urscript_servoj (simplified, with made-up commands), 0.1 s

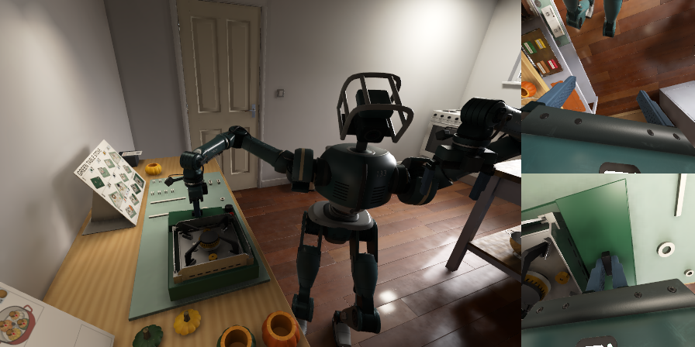R joints 53 119 -56 102 -73 87 48, 240 -589 109, 0 1 -100, -87 -50 -1, 13. L joints 155 42 -110 106 142 -102 62, 309 171 327, 0 0 -100, 0 100 0, 110. Torso joints 313. Base. Camera 932 -230 618, -90 -15 -42, -18 98 2
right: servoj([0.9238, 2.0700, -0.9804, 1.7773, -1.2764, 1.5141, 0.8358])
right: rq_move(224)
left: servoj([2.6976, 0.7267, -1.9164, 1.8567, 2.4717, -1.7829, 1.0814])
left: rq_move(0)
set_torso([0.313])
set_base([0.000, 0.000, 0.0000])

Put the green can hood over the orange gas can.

right: servoj([0.9180, 2.0612, -0.9609, 1.7590, -1.2668, 1.5391, 0.8306])
right: rq_move(255)
set_base([0.000, 0.000, -0.0001])
